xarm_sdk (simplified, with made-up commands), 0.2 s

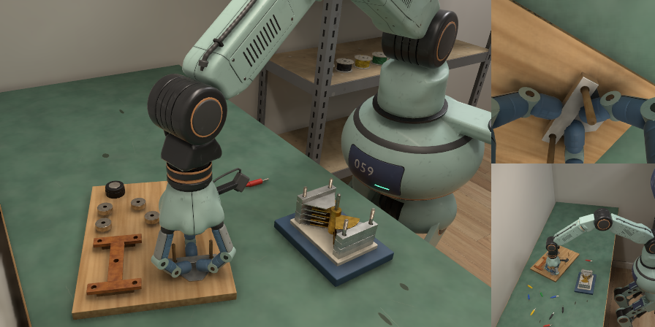R 599 47 15, 3 4 -100, 52 85 5, 15, tips 0 -19 132, 12 8 131, -10 7 132. Base. Camera 890 457 497, -59 -62 -52, -74 67 3
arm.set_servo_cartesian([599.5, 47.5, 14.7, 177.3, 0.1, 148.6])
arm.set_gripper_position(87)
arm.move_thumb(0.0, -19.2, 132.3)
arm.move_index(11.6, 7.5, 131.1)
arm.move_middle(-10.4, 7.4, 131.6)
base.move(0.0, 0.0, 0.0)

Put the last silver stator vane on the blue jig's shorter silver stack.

arm.set_servo_cartesian([599.5, 47.5, 23.7, 177.2, 0.1, 148.6])
arm.set_gripper_position(0)
arm.move_thumb(0.0, -15.0, 129.9)
arm.move_index(8.4, 4.8, 129.2)
arm.move_middle(-7.2, 4.1, 128.9)
base.move(-0.1, 0.2, 0.0)
